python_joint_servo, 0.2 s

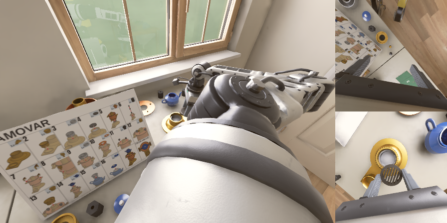R joints 105 132 -113 115 -97 76 -39, 181 -528 106, 17 9 -98, 40 -92 -1, 56. L joints 106 34 -85 107 -73 100 -105, 390 103 320, 0 0 -100, 0 100 0, 110. Torso joints 399. Base. Head -66 43. Camera 74 -75 526, 30 -66 -69, -91 -41 0
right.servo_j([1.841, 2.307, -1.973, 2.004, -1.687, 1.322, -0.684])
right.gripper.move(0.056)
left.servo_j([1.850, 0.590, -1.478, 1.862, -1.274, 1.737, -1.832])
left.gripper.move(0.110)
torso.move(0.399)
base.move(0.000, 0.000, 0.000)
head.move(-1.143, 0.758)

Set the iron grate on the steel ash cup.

right.servo_j([1.877, 2.265, -2.019, 2.057, -1.762, 1.300, -0.364])
right.gripper.move(0.046)
